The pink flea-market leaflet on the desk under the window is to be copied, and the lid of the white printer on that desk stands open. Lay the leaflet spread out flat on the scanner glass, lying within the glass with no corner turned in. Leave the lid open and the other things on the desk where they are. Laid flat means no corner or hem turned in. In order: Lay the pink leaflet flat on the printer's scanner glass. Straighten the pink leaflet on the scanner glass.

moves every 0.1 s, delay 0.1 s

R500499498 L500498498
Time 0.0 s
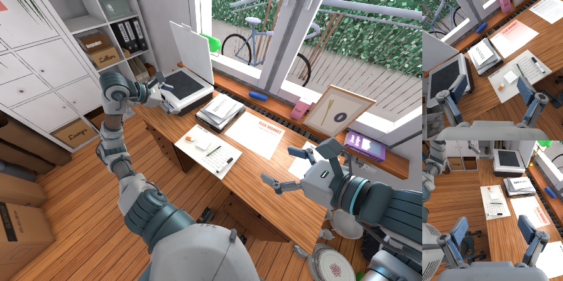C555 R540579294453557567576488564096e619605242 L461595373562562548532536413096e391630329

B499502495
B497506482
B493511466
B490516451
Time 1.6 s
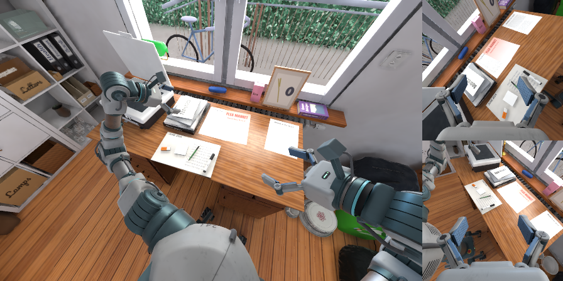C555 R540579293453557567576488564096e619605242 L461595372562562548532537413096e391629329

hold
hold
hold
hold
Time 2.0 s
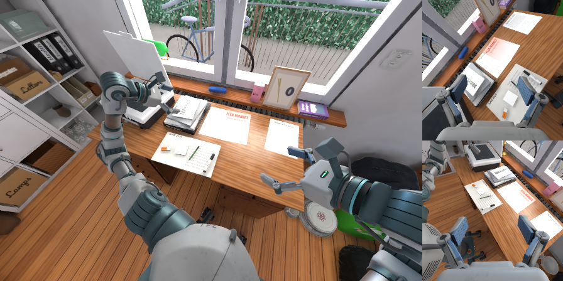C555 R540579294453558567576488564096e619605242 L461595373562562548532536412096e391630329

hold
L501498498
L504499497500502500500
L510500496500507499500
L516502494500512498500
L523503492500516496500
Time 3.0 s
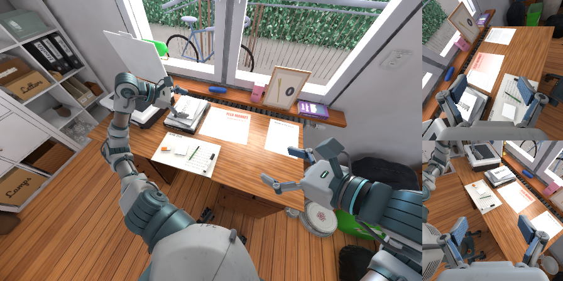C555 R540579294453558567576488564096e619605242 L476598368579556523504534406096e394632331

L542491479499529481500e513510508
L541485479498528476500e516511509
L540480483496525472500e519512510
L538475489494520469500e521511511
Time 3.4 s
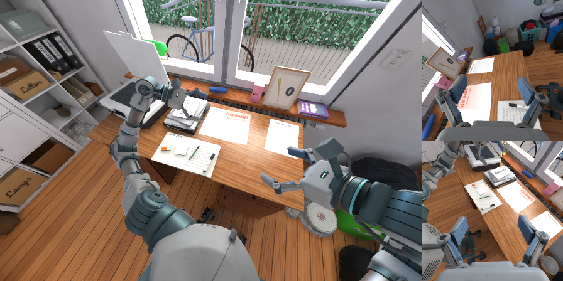C555 R540579294453558567576488564096e619605242 L494595360593532485474536410096e400635335

L537473497492515467500e522511511
L536474509489509467500e523510511
L537479521486502470500e525507512
L540487533483495474500e525507511
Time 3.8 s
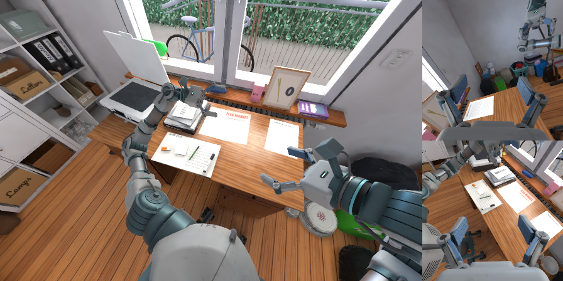C555 R540580294453558567576488564096e619605242 L510585359591485462470539413096e409639340

L544499543481488480500e527506511
L549515549480483488500e528504511
L553533551480480497500e527502510
L556550550481479506500e527500510
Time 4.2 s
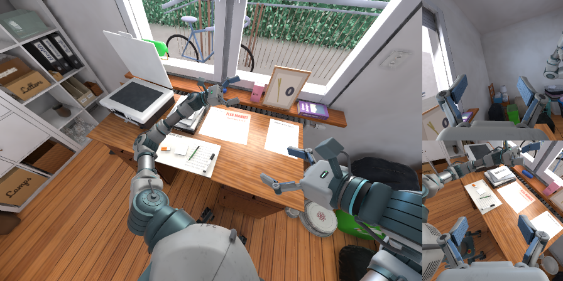C555 R540579294453558567576488564096e619605242 L530585376586452484493520402096e420641345

L555564545482479515500e526498509
L551574539483480522500e525493509
L543579532485482527500e523488509
L532580525486485532500e522485509
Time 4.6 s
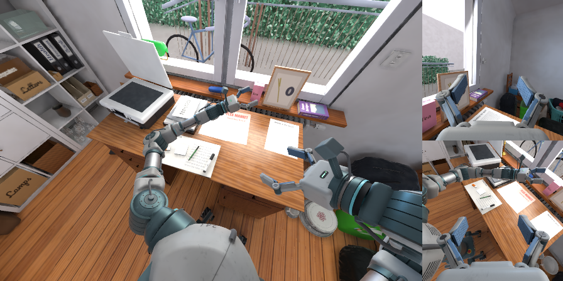C555 R539579293453558567576488564096e618605242 L553612396593469521521496402096e431639349

L520576518486489534500e520482509
L508568513487491533500e518479508
L498560507488493532500e516478507
L491548502489495529500
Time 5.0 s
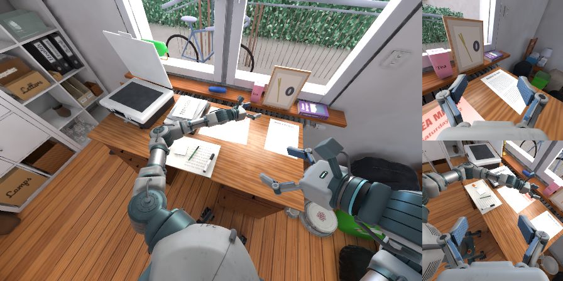C555 R539579293453558567576488564096e618605242 L562646405590520539541493409096e439633352

L486539499489496526500
L484530498490497523500e512481504
L483524497492498519500e510484503
L485516496494499515500e508487502
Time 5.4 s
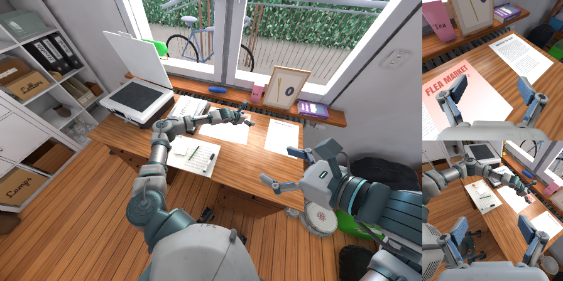C555 R539580293453558567576488564096e618605242 L556664407572558538549497413096e443624354

L488511495495500512500e509491502
L491507496496500509500e507494501
L494503497497500505500
L498499498499500502500
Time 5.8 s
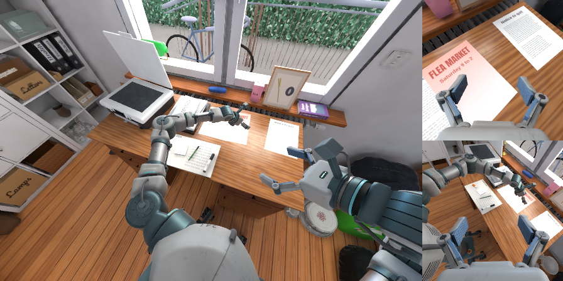C555 R539579293453558567576488564096e618605242 L550671406559573534550500413096e445619355

hold
hold
hold
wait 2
L500497497
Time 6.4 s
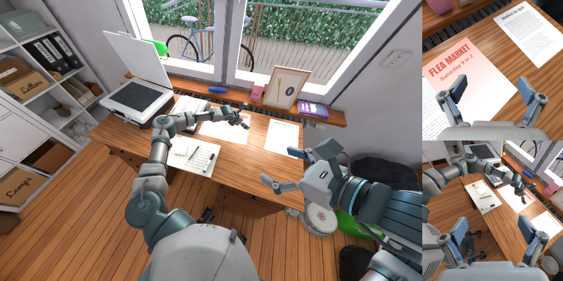C555 R539579293453557567576488564096e618605242 L550671406558574533550500413096e445619355

hold
hold
hold
L500509499
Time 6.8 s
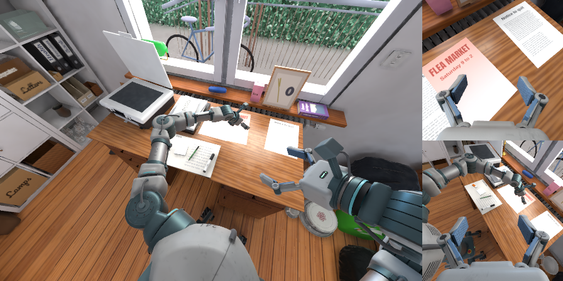C555 R539579293453557567576488564096e618605242 L550671405558574533550500413096e445619355

L500522499
L500534499
L500538499
L500533499
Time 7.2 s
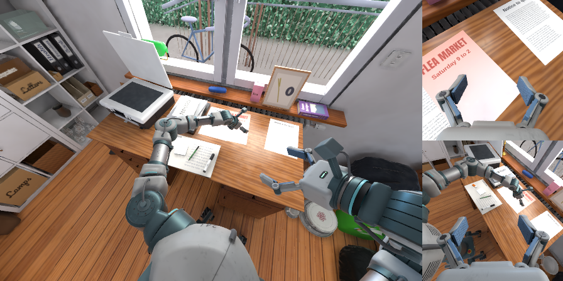C555 R539579293453558567576488564096e618605242 L549682405558574533549500413096e446623354

L500524498500499500500
L499517498
L499514499
L500512499
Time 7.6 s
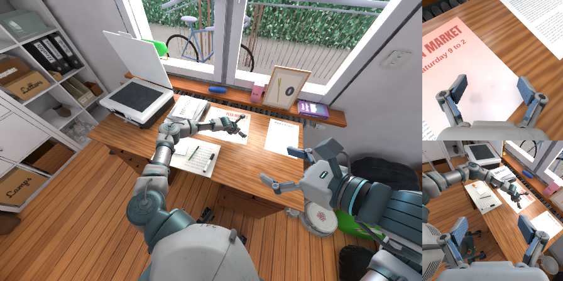C555 R539579293453558567576488564096e618605242 L549693405558574533550500413096e448629353

L500511498e507504499
L500505498
L500500498
hold
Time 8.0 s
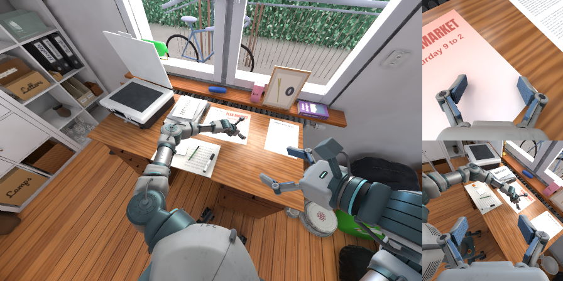C555 R539580293453557567576488564096e618605242 L550698405558574533550500413096e449631353

hold
L500500499
L500502499
hold
hold
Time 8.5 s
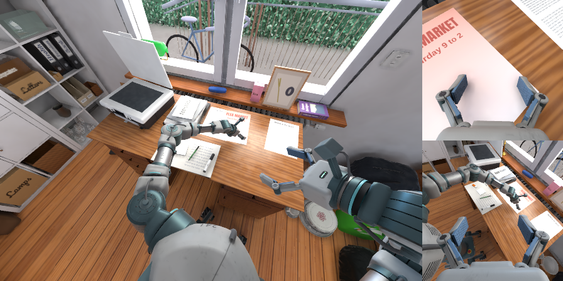C555 R539580293453557567576488564096e618605242 L550699405558574533550500413096e450632353

hold
L500500498
L500502498
hold
hold
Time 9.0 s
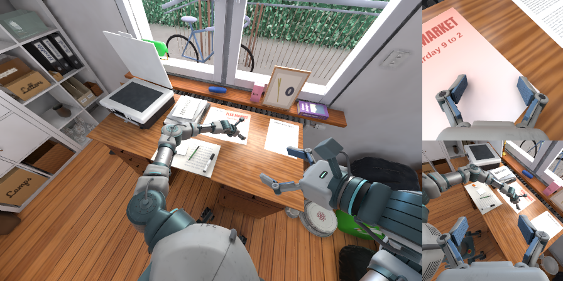C555 R539579294453557567576488564096e618605242 L550699406558574533550500413096e450632353

hold
L505501496500497500500
L511502492499494500500
L517502488498492500500
L521503486499490500500
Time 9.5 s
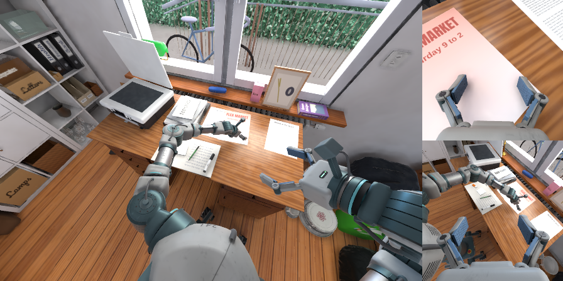C555 R539580294453557567576488564096e618605242 L552699405556574536554500416096e452632353

L523503486499489500500
L521503487498489499500
L516503489498491499500
L512503491499494500500
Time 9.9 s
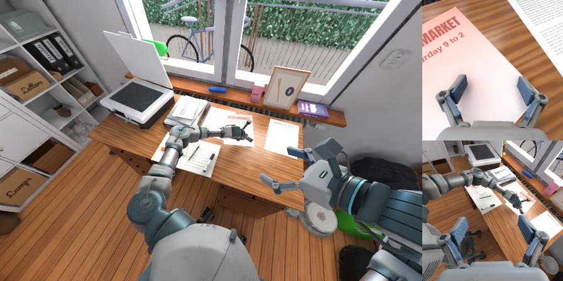C555 R539580294453557567576488564096e618605243 L561699401550574545566501425096e460635352

L507503494
L502503497498499499500
hold
hold
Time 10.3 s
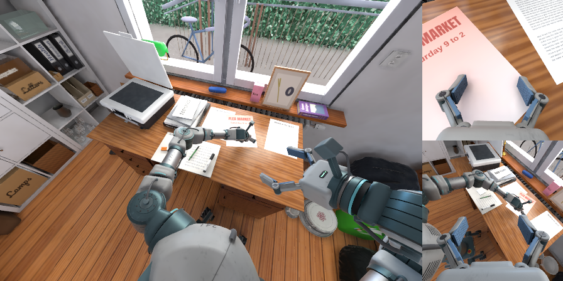C555 R539580294453557567576488564096e618605243 L564699399547574548571501429096e464635351

hold
B495496500
B486487500
B476478500
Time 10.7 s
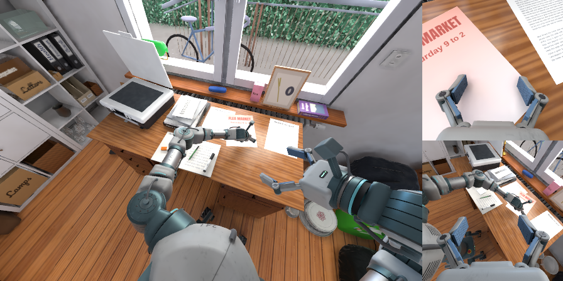C556 R539580293453558567576488564096e619605242 L564699399547574548571501429096e464635351

B467470500
L504503491 B461464500
B456460500
B454459500
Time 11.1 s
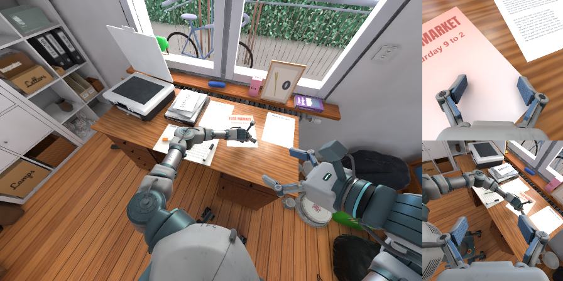C556 R541579292453557567576488564096e620605243 L565699398547574548570501429096e466635353

B454460501
B457463501
B462467500
B469473499
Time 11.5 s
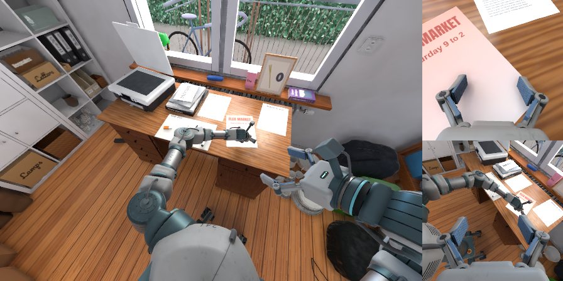C555 R539579294453557567576488564096e618605246 L564699399547574548570501429096e463636355

B477480500
B487488500
hold
hold
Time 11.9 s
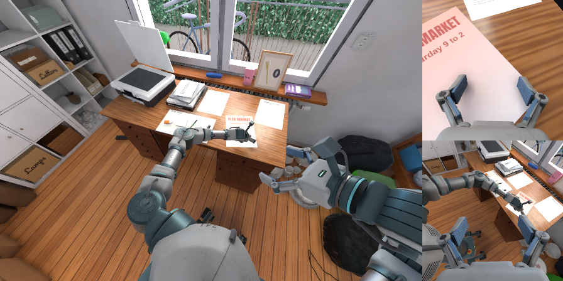C555 R539579295453557567576488564096e616605246 L563699400547574548570501429096e462636354

hold
hold
hold
hold
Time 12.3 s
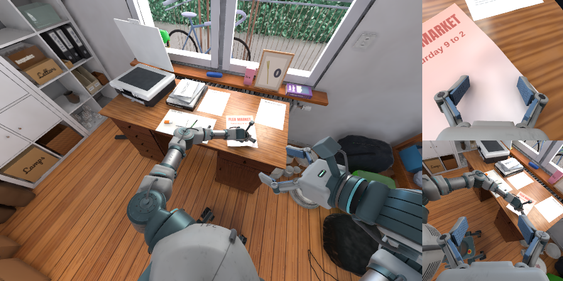C555 R539579294453558567576488564096e618605243 L564699399548574547570500429096e464636351

hold
hold
hold
L500501499500500500500
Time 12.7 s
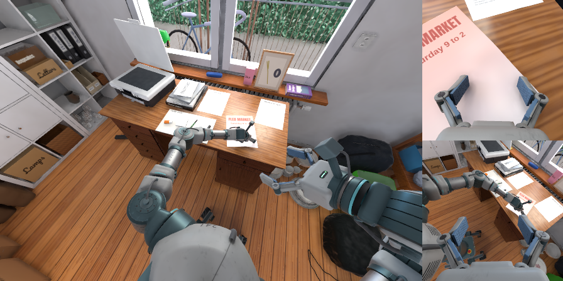C555 R539580294453557567576488564096e618605243 L564699399547574547571500429096e464636351

L499503498500499500500
L498503493499497500500
L497504487497494501500
L499504484496489502500
